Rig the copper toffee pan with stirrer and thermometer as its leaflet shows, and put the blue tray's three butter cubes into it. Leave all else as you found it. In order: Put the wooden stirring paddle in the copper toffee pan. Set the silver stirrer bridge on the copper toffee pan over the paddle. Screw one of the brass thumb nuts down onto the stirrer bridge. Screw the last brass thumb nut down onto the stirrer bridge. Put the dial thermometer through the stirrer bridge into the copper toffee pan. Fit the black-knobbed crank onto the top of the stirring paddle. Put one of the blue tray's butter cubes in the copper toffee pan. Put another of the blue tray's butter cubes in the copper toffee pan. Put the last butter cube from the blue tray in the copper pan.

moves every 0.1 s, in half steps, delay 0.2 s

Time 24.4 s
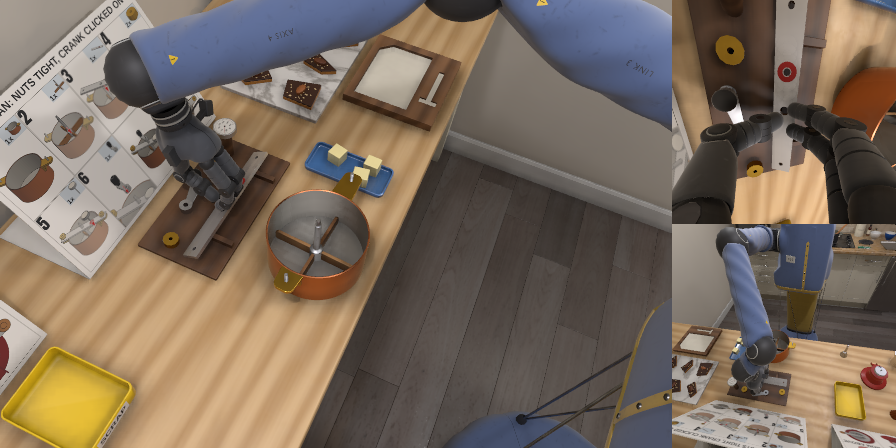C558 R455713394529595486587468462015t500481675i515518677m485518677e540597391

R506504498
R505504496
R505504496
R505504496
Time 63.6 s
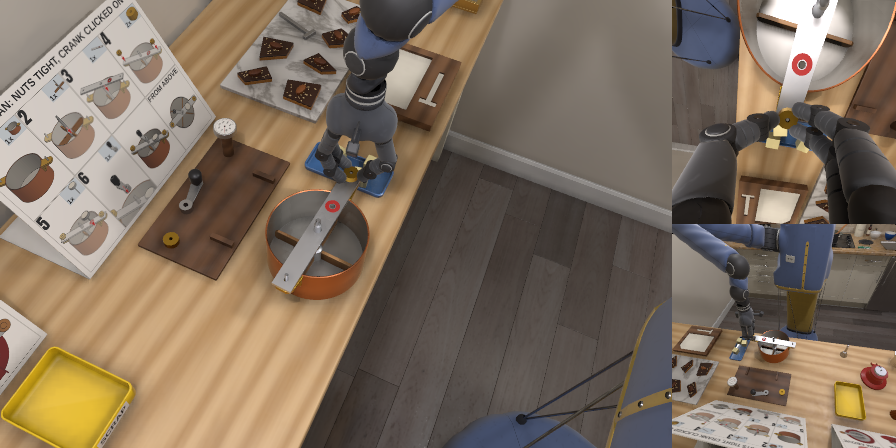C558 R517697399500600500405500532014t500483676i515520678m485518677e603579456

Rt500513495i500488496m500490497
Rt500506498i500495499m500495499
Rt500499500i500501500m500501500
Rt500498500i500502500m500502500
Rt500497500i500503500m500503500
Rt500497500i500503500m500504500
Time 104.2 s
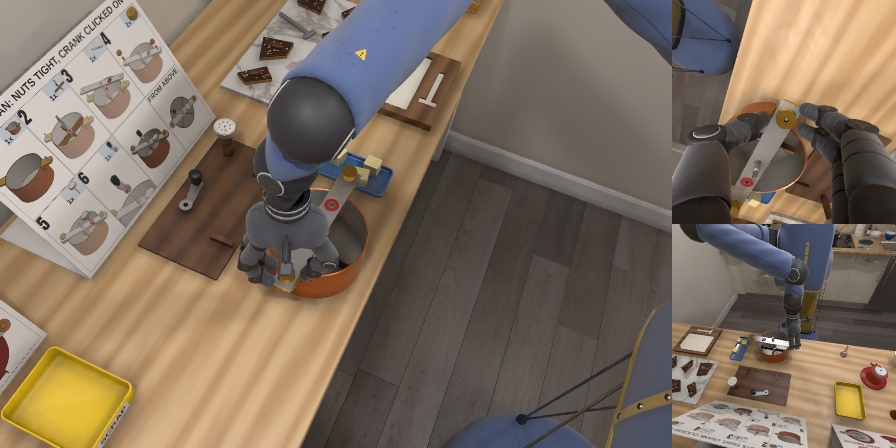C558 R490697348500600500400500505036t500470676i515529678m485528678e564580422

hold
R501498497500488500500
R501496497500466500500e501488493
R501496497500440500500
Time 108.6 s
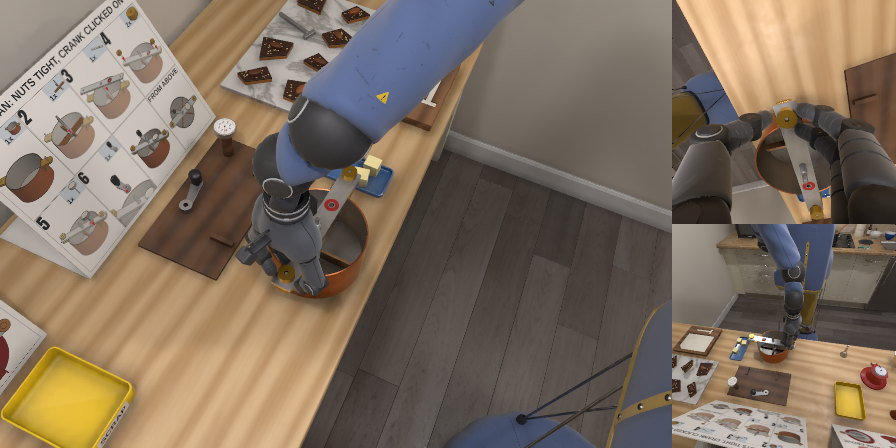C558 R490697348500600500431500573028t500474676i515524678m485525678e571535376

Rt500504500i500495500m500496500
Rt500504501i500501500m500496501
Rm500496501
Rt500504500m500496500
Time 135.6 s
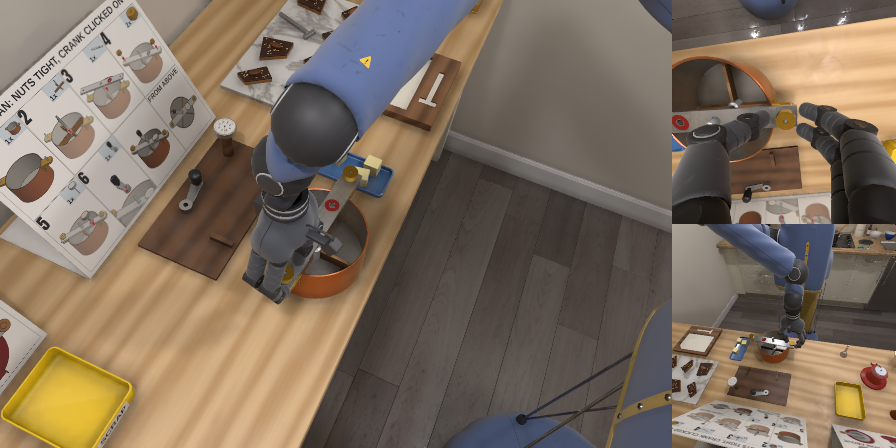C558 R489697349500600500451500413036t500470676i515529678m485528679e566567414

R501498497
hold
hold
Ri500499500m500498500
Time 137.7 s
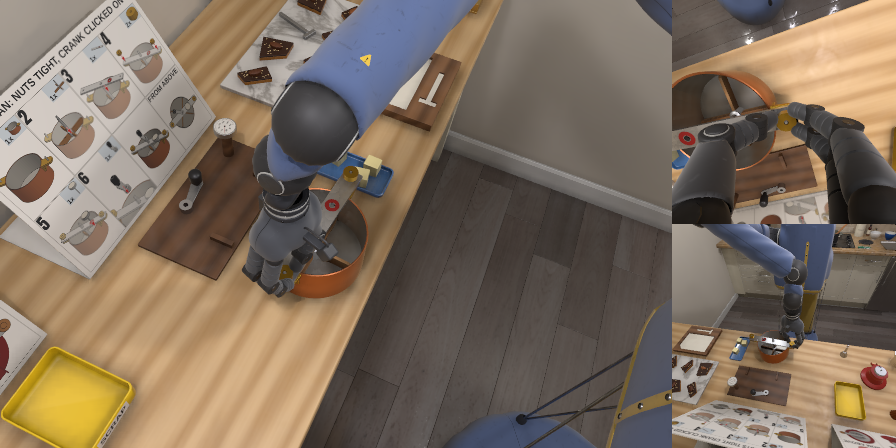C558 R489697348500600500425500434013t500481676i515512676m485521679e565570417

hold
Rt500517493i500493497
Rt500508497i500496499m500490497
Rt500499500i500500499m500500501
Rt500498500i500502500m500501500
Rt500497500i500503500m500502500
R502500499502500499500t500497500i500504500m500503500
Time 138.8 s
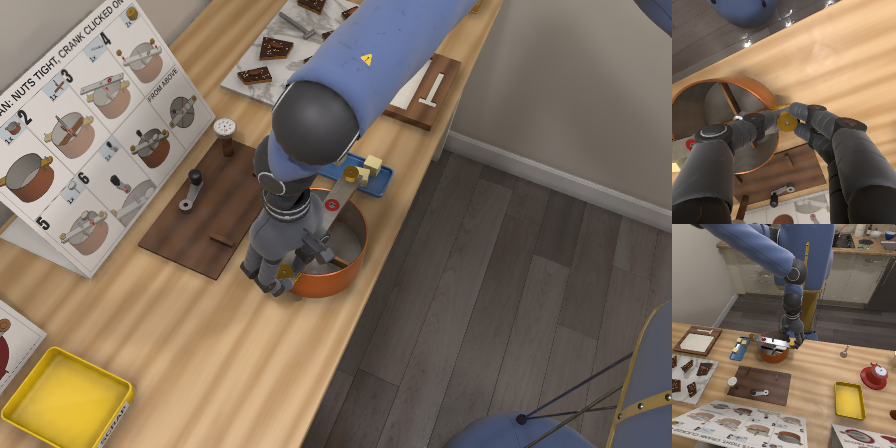C558 R490697349500600500423500436027t500474676i515520677m485527679e565570417

Ri500502500m500498500
Ri500497500
hold
hold
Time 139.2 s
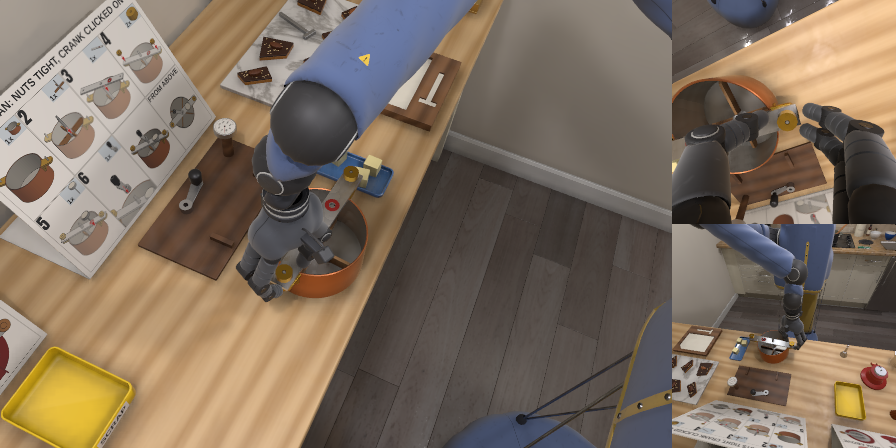C558 R489697349500600500423500436041t500468676i515532678m485531678e565570417

hold
R499472498t500494501i500506501m500505500
R499446503501496502500t500490501i500510501m500510500
R492444523502482504500t500491500
R486460543504464505500e526466506
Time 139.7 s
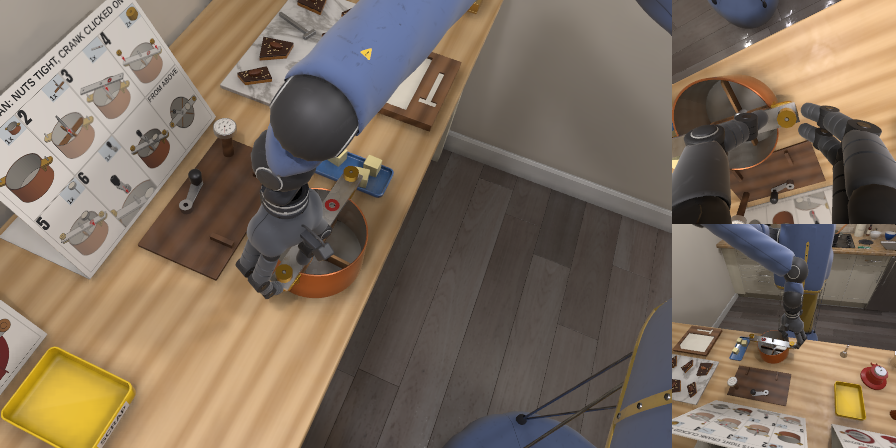C558 R489691349499600500424500435049t500464677i515535678m485535678e567567417

R480478552506452510500e527470508
R479488548508446514500t500499500e530478515
R484494546509444516500e529484518
R486494543511446517500e530484520
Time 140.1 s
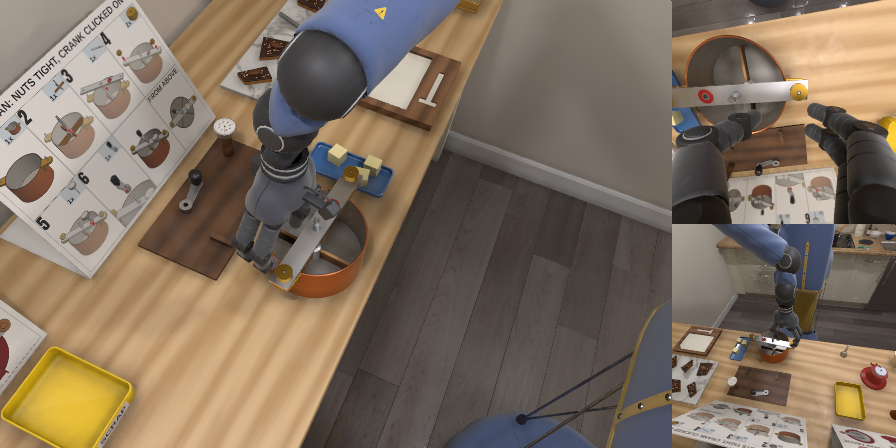C558 R485686360492600503450498413060t500458677i515540678m485540678e574560419

R487496540513446516500e528486521
R486498539513446516500e527488519
R485498537515446515500
R488498538517446515500
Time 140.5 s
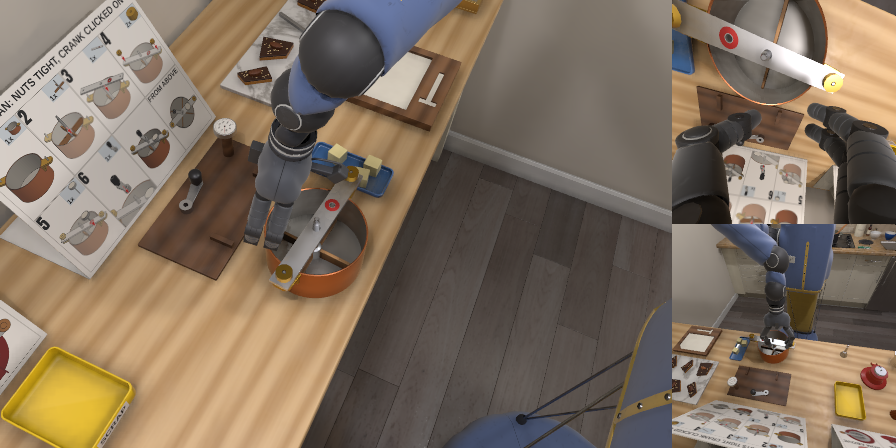C558 R481686370478597506491504401060t500458677i515540678m485541678e581556423

R488498538521446513500
R488498538522448510500e520490511
R487498536521446509500e518488507
R484496535523446508500e515510524
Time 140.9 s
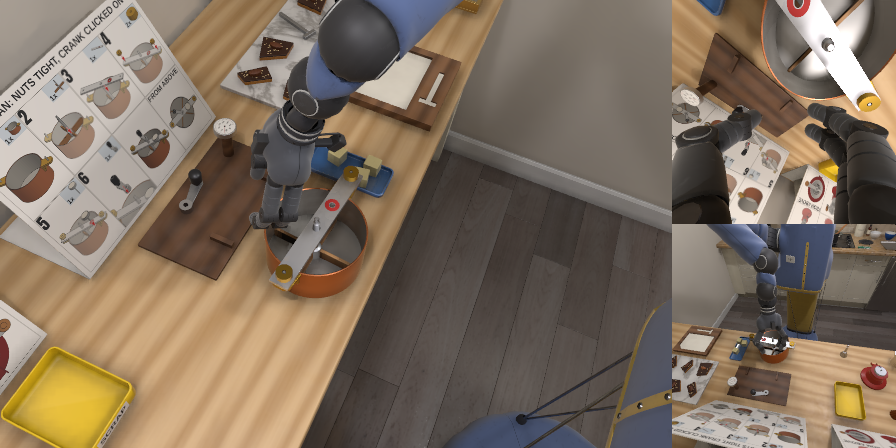C558 R478686379467594508531519407060t500458677i515540678m485541678e586553426

R485496537523446503500e510526535
R486500539523448499500e506522526
R482498536525448498500e502528525
R484498533526448495500e498522516
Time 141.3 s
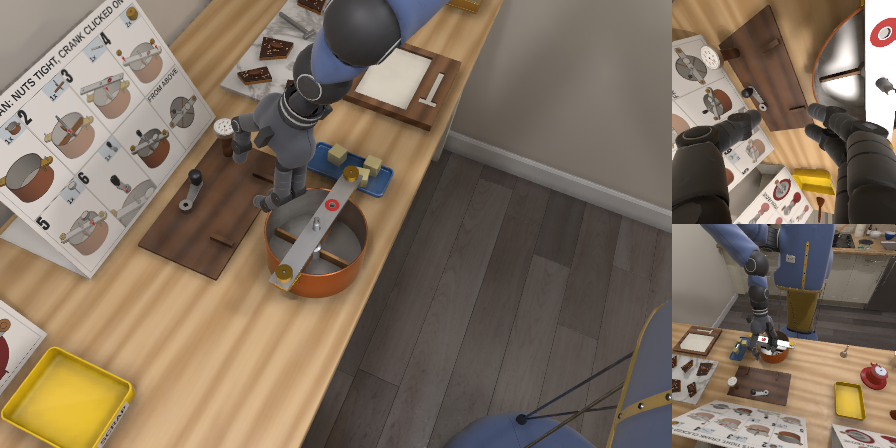C558 R474686388462592509565534432060t500458677i515540678m485541678e589555431

R484498535527448491500e494508500
R484496535526448489500e492518506
R483496537525450487500e488518503
R482498540524450485500e486520502
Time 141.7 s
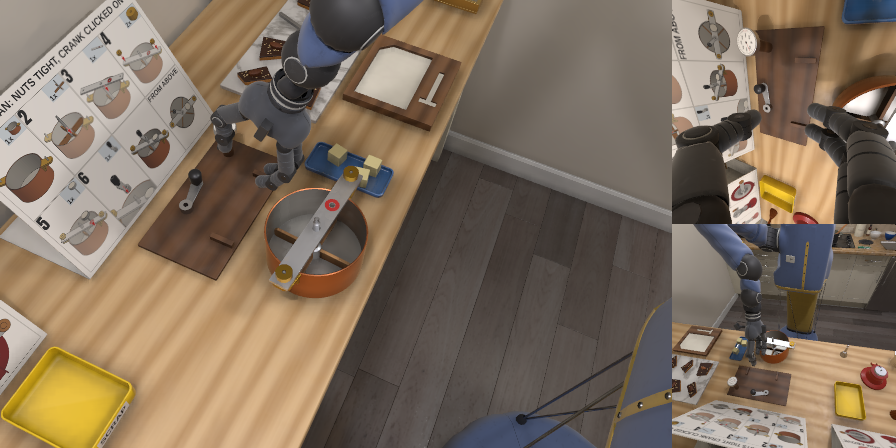C558 R470686397463592512587539471060t500458677i515540678m485541678e588558433

R483498537524448485500e484522503
R482500536522448486500e483514496
R481500538523448488500e483520501
R481500538523448488500e481518497
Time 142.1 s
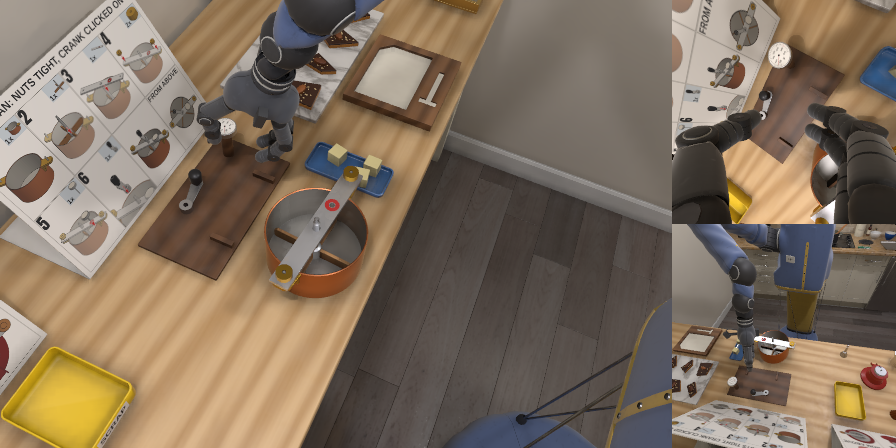C558 R467686406469594515595530513060t500458677i515540678m485541678e586561432

R480502541523448488500e482520499
R481502543523448488500e482526503
R480508545523448488500e484534509
R479510548522450491500e485534511
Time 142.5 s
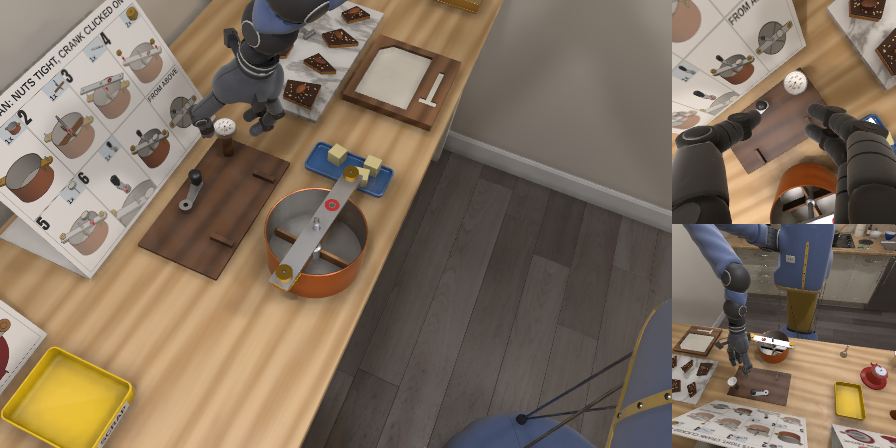C558 R462687416471594519583515554060t500458677i515540678m485541678e583565433

R481520543518458492500e487532510
R484524535514470496500e488534512
R491514519508484499500e493526509
hold
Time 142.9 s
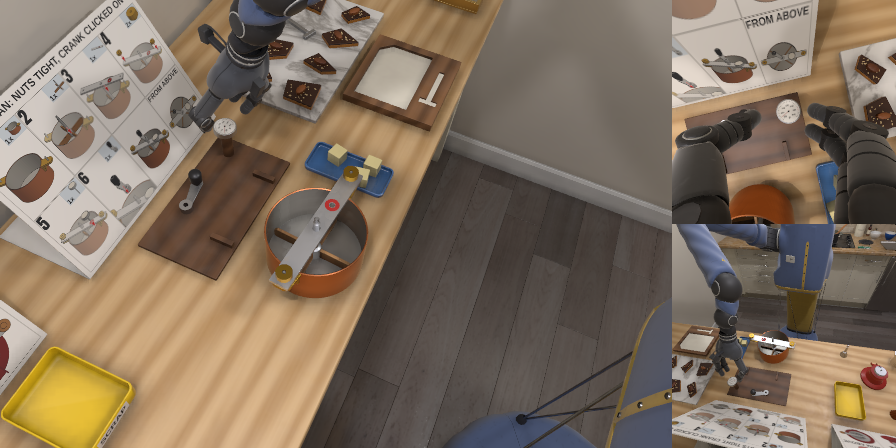C558 R458692426471593522562501579060t500458677i515540678m485541678e581571435

hold
R502496495
hold
hold
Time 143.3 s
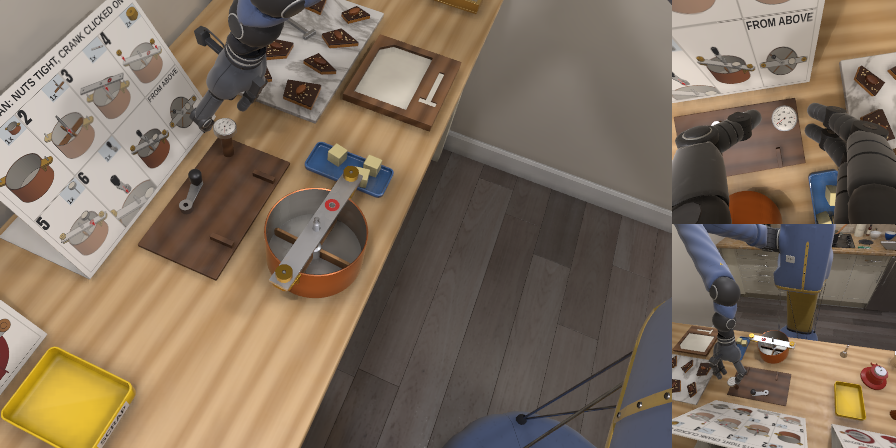C558 R457692427470593522560500580060t500458677i515540678m485541678e581571435

hold
hold
R501510497
R500520500
R500518500
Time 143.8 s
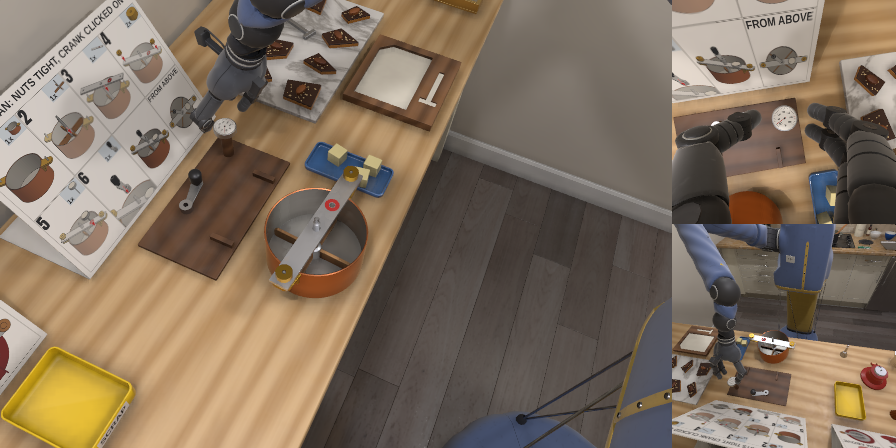C558 R457693427470593522560500580060t500458677i515540678m485541678e580572435

R499512498
R501518497
R501526497
R501530497
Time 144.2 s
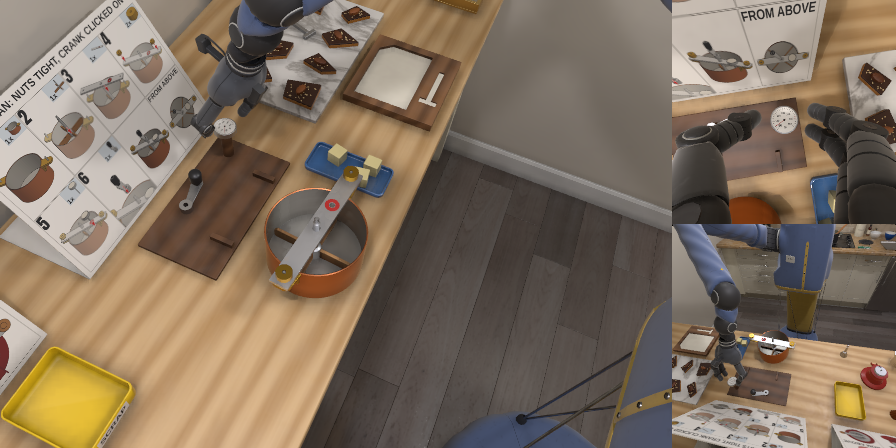C558 R457697427471593522560500580060t500458677i515540678m485541678e579575436

R501524497
R501512497
hold
hold
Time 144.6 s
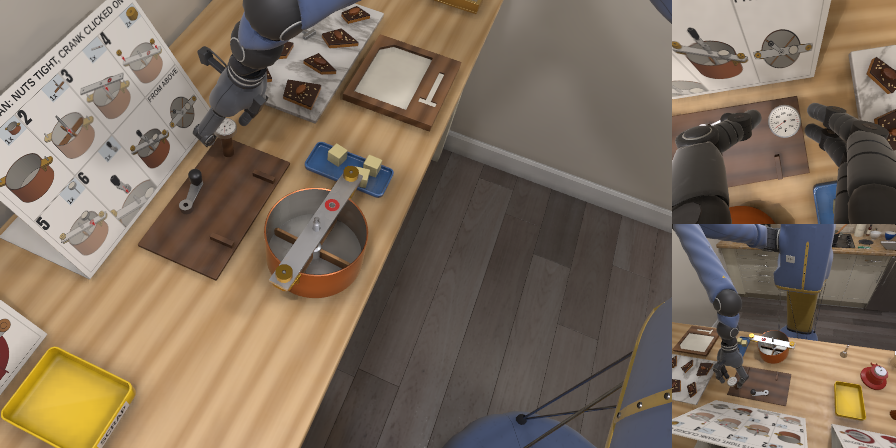C558 R457704428471593522560500580060t500458677i515540678m485541678e578578437

Rt500504500i500495500m500496500
Rt500505500i500494500m500495500
Rt500505500m500495500
Rt500505500i500494500m500495500
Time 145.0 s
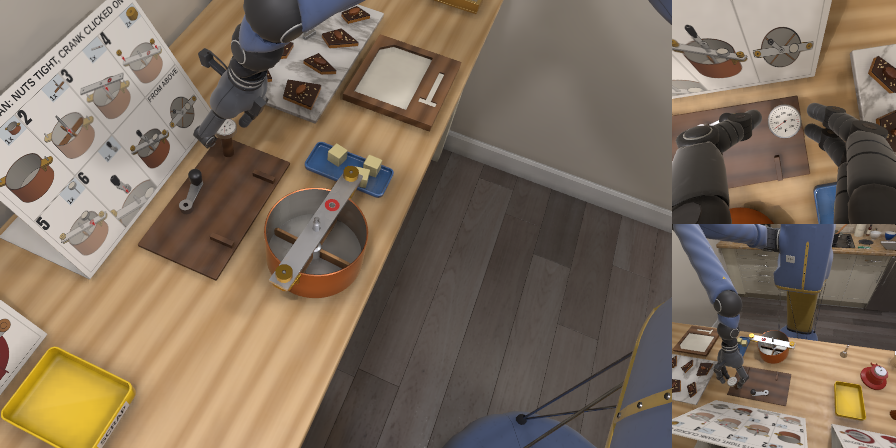C558 R457704427470593522560500580055t500461677i515537679m485538678e578578437

Rt500505500i500494500m500495500
Rt500505500i500494500m500495500
Rt500505500i500494500m500495500
Rt500505500i500494500m500495500
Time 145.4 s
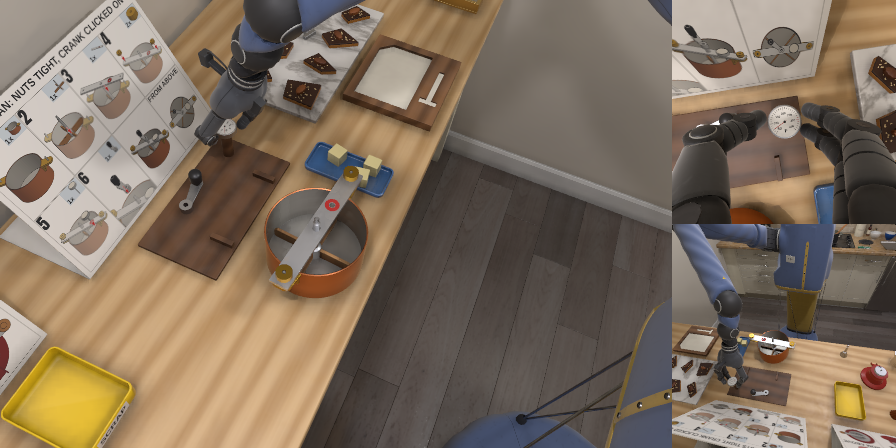C558 R457704427470593522560500580043t500467677i515530678m485532678e578578437

Rt500505500i500494500m500495500
Rt500502499i500498499m500498499
Rt500507498i500495498m500495498
Rt500511496i500492497m500492497
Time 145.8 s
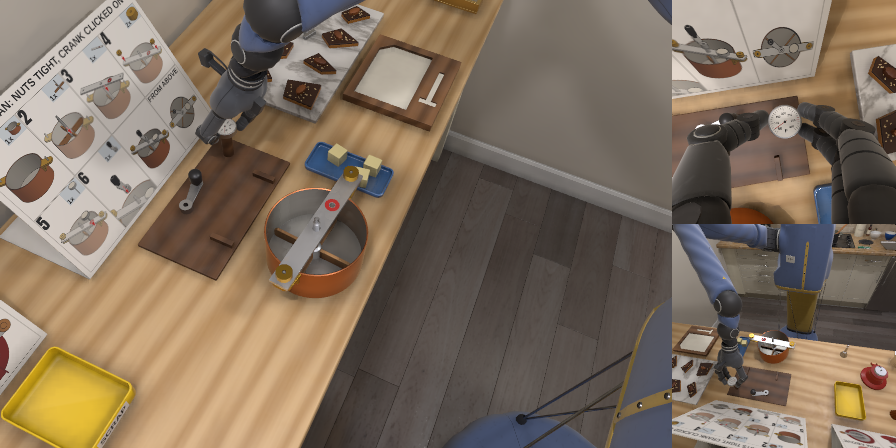C558 R457704428470593522560500580037t500469677i515527679m485529679e578578437

Rt500513496i500491497m500491498
hold
Rm500491498
hold
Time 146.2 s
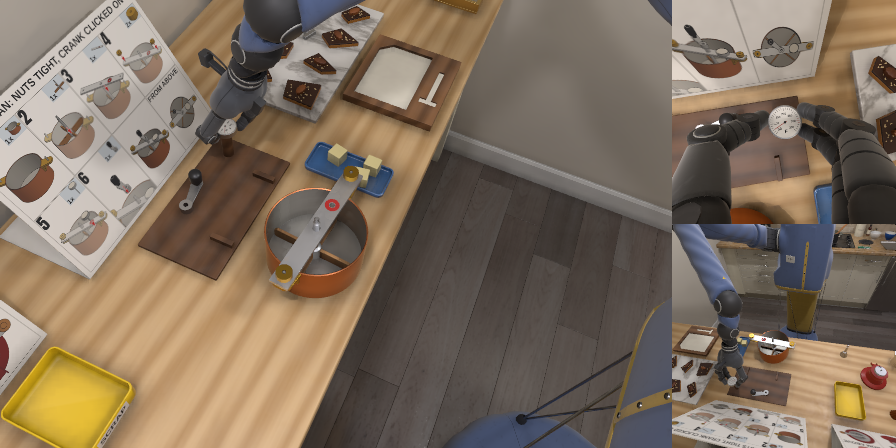C558 R457704428470593522560500580035t500470676i515526678m485529678e578578437

hold
R501488497
R501478497
R500468496
R500458496
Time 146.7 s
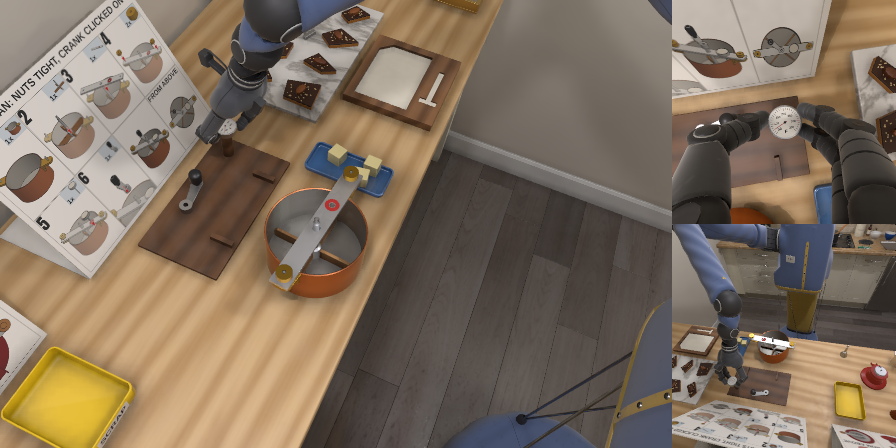C558 R457702428470593522560500580035t500470676i515526678m485529678e579577437

R501442497
R501432497
R501438497e509472490
R501450497
